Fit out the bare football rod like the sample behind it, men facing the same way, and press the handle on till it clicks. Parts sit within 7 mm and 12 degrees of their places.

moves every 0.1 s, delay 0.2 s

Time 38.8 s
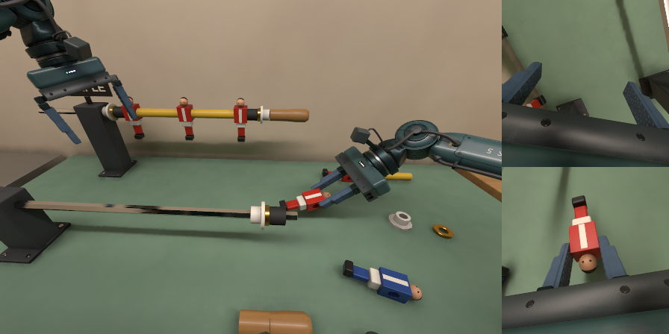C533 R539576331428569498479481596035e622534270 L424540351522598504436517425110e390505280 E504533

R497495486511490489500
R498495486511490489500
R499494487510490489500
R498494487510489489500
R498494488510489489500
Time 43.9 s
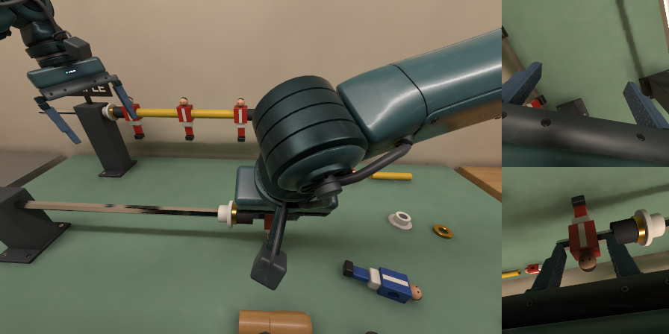C533 R511560306503587549400500506054e583494283 L424540351522598504436517425110e390505279 E504533

R518472508499512509500
R528481520498515510500
R533491528498516510500
R536501533498516509500e532518491
R538506534498516508500e529519492
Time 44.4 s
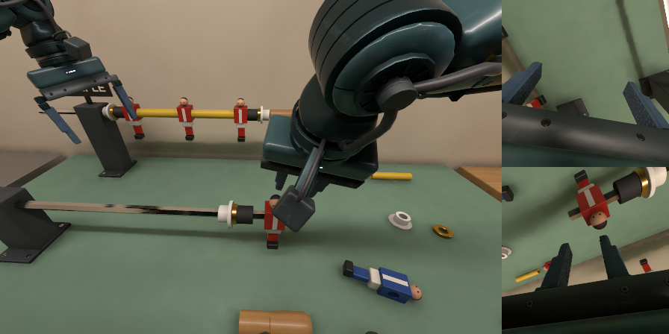C533 R522549312500589546405485528038e597497277 L424540351522598504436517425110e390505280 E504533

R538510534498516508500e526520493
R539513534498516508500e523520493
R539514532498517508500
R539515531498517507500
R540516530497517507500
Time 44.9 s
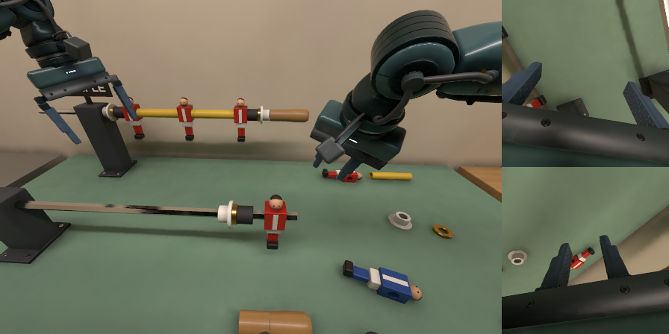C533 R543555330500591542421473556038e611508273 L424540351522598504436517425110e390505279 E504533

R541516529497517507500
R541515528498517506500
R541515528498517506500
R542515528497517506500e504509500
R543514528497517506500
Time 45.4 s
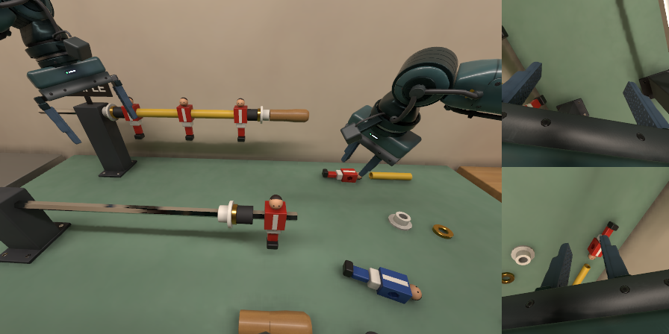C533 R565563346501593538447469579038e617517271 L424540351522598504436517425110e390505280 E504533

R542513527497517505500
R542512527497517505500
R542512527497517505500
R542512527497517505500
R541514527496517505500
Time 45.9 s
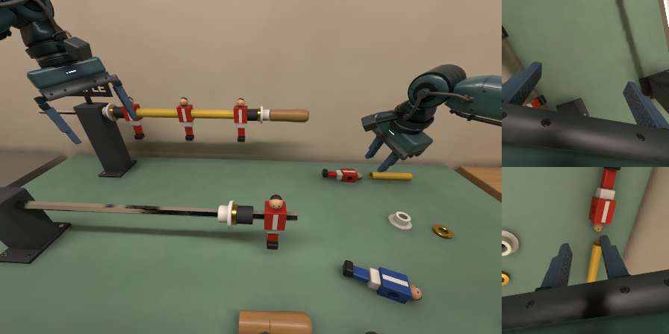C533 R589570361502595531478470593038e617522274 L424540351522598504436517425110e390505280 E504533

R536515526496516505500
R525517519497513504500
R514516511498509502500
R506510505
R501503502500501500500
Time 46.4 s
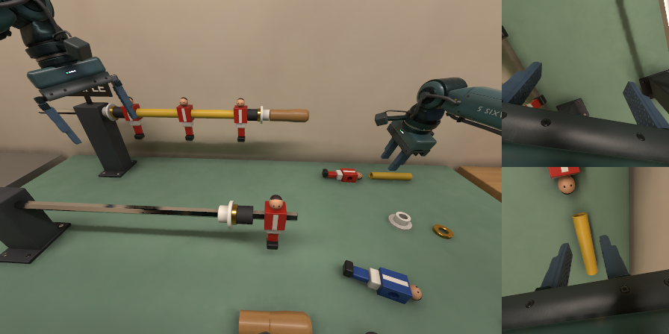C533 R606579372502597524506476597038e610527283 L424540351522598504436517425110e390505279 E504533

hold
hold
R499507501
R500515502
R500520502
R500520502
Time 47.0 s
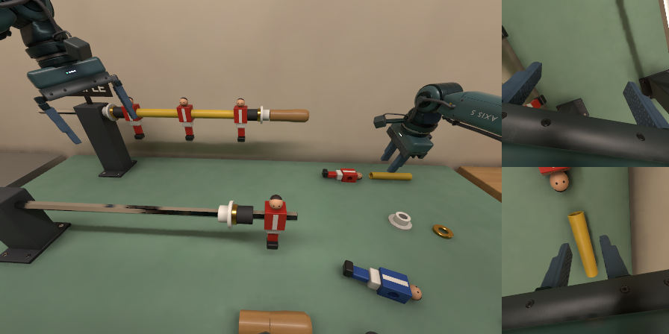C533 R606582373502597524507476597038e610529284 L424540351522598504436517425110e390505280 E504533

R500519502500499501500
R500516502
R500509501
hold
R500500500500500500477
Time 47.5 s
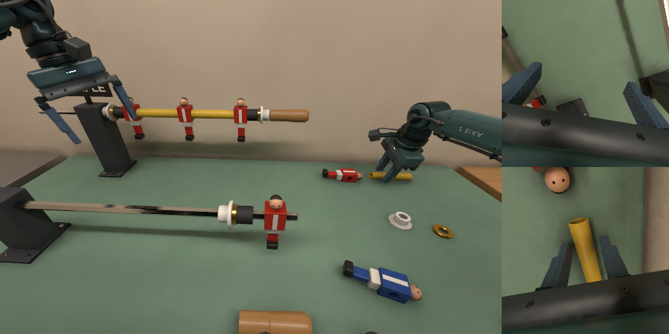C533 R606591373501597524506476597038e610533285 L424540351522598504436517425110e390505280 E504533

R500501500
hold
hold
hold
hold
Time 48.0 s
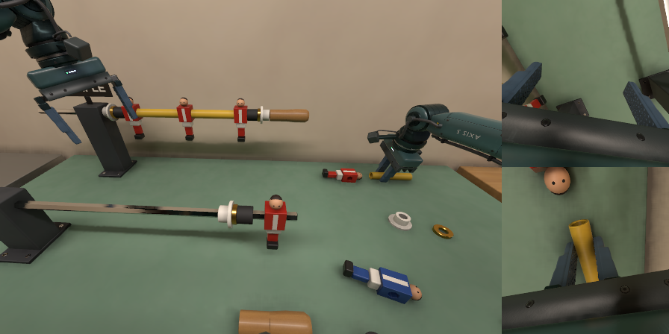C533 R606592373501597524506476597023e610533285 L424540351522598504436517425110e390505280 E504533

hold
R500500500500500500490
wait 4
R498488497
R495476493499500500500e502485496
R484472482498500500500
R473477470497500500500
R467483463496500500500
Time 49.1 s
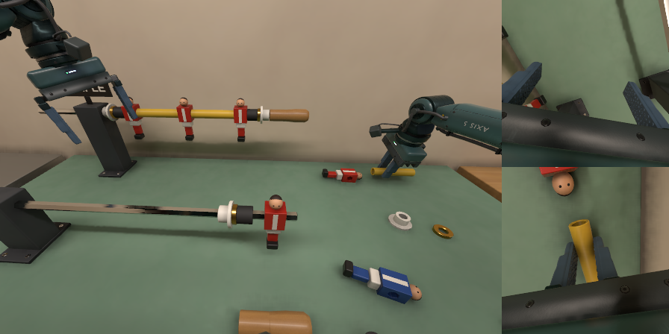C533 R602584370501597523506477597023e611528282 L424540351522598504436517425110e390505279 E504533

R463489462496501500500
R461492462496501500500
R460493462496500501500
R460493463496500501500e503490492
R460493463496500501500e500489495
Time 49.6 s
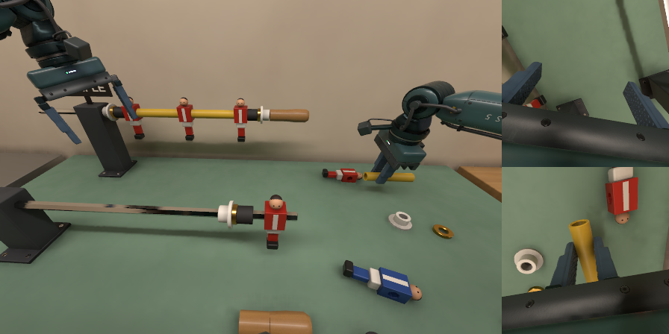C533 R580577348501599516507484598023e617523274 L424540351522598504436517425110e390505280 E504533

R460491463496500501500e498489497
R460490463496500500500
R460488462496500500500
R461487462496500500500
R463486462496500501500
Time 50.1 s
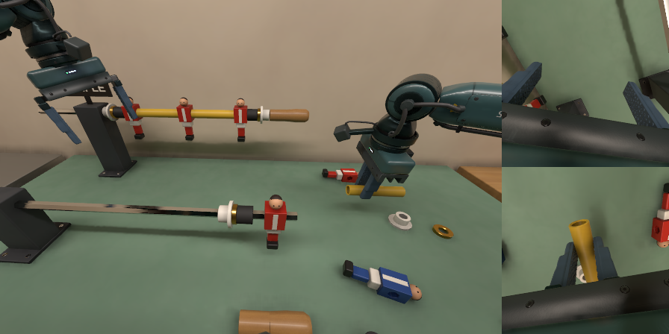C533 R561572330501599510507490599023e616517272 L424540351522598504436517425110e390505280 E504533

R463485462495500501500
R462488464495500500500e483483508
R462491468496500500500e480482510
R467498477496500501500e481488511
R474503488497500501500
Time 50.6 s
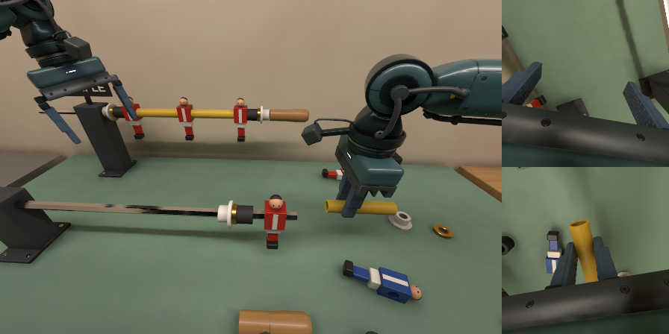C533 R541565311501600503507497600023e608509276 L424540351522598504436517425110e390505280 E504533

R486504496
R495501499
hold
hold
R495499500500499501500
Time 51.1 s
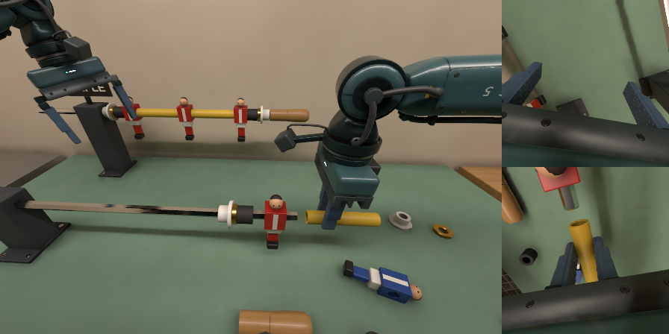C533 R534566307500600500507500600023e604507279 L424540351522598504436517425110e390505280 E504533

R490498499500499502500
R489498500
R491499501
R491500501
R489500500
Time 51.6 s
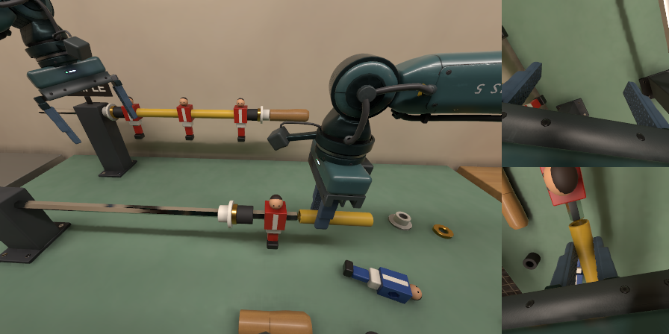C533 R529566307498600500506500600023e601506281 L424540351522598504436517425110e390505280 E504533

R486500501
R483500501
R477500501
R471500502
R466500502
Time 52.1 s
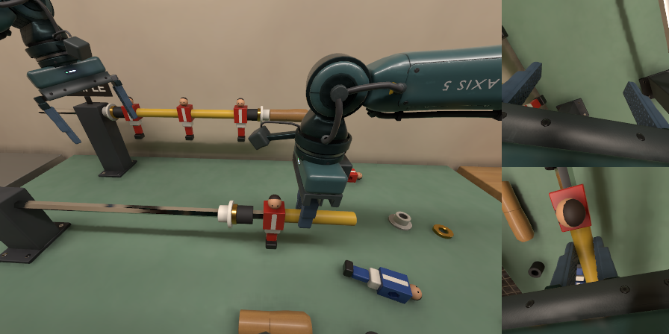C533 R521566308499600500506500600023e594505285 L424540351522598504436517425110e390505280 E504533

R462500502e465493512
R462500502
R463499502
R469499502
R475500502
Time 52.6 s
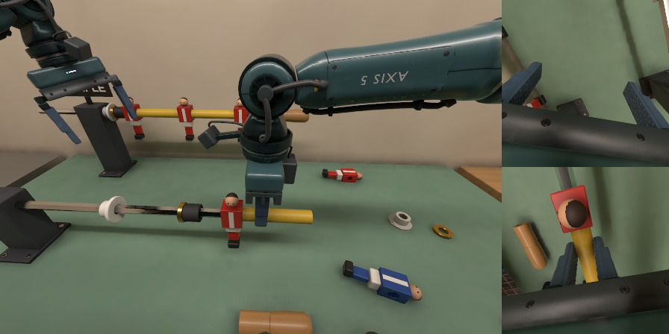C533 R501566309499600500506500600023e575503292 L424540351522598504436517425110e390505280 E504533

R485500501
R494500500500500500519
R499499500
hold
R500500500
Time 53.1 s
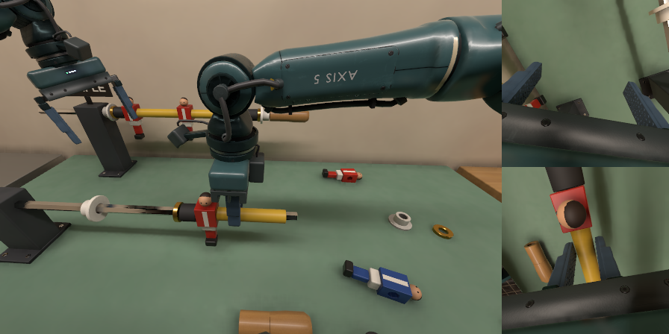C533 R494566310499600500506500600040e568503294 L424540351522598504436517425110e390505280 E504533

hold
hold
R501488501500501501500
R504476503499504502507
R515475511499509504500
R526482521498514506500
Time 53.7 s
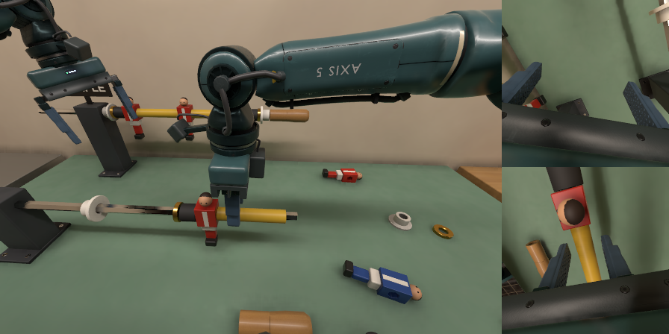C533 R495561310497600500509500600045e570501293 L424540351522598504436517425110e390505280 E504533

R535492528497517506500
R539502530497518506500e534508493
R541509532497518505500
R541511532498518505500
R540514531498518505500
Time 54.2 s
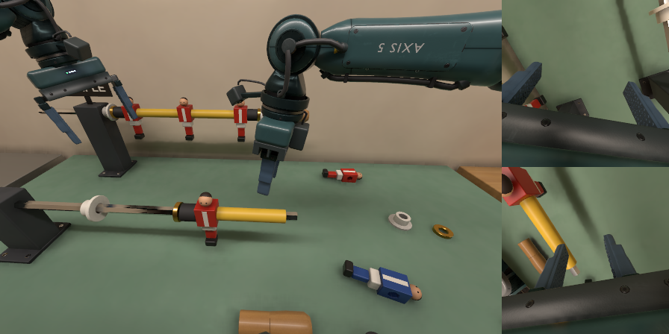C533 R515558326485599498541508591049e587505289 L424540351522598504436517425110e390505280 E504533

R540514531497518504500
R540514531497518504500
R539514531497518504500
R539512532497518504500
R538511533497518504500
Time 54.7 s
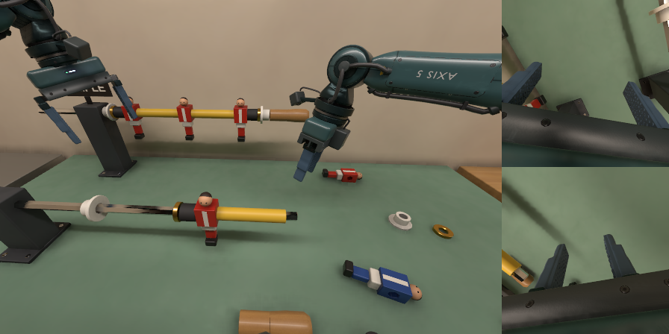C533 R537566343476597499568517571049e600514287 L424540351522598504436517425110e390505280 E504533

R538510534497518504500
R538509535497518503500
R538509536496518503500e493509508
R537509536496518504500
R534511535496518503500
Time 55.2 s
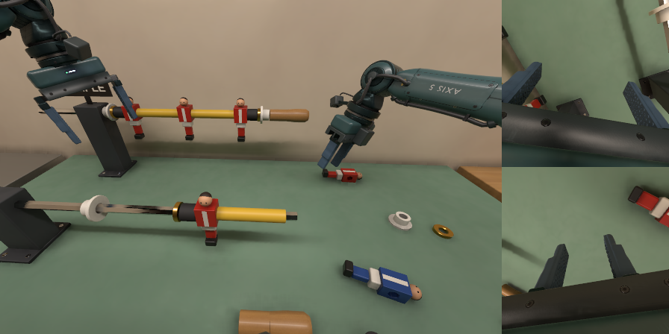C533 R556570360470595501585526546049e601520289 L424540351522598504436517425110e390505280 E504533

R530514533496517503500
R520517524496513502500
R509518513497510502500
R502513507494516501500
R500505503491525501500
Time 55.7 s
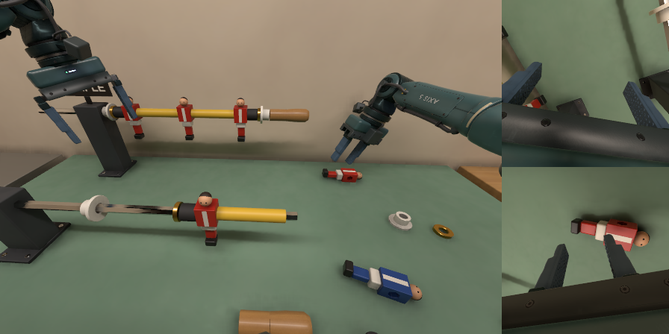C533 R570578374465594503592533519049e592529296 L424540351522598504436517425110e390505279 E504533

R499500500488534501500
R500499499486539501500
R500500500484542501500
R500500501484542501500
R500500500484542501500
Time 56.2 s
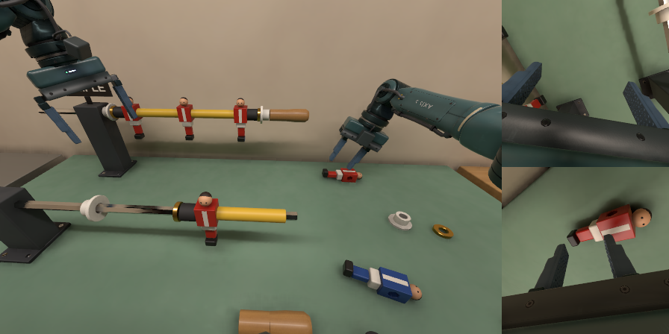C533 R570579374466594503582532453049e590529297 L424540351522598504436517425110e390505280 E504533

R499499500484543502500
R499500500484543502500
R500500500484542501500
R500500500486538501500e498494500
R500500500488531501500
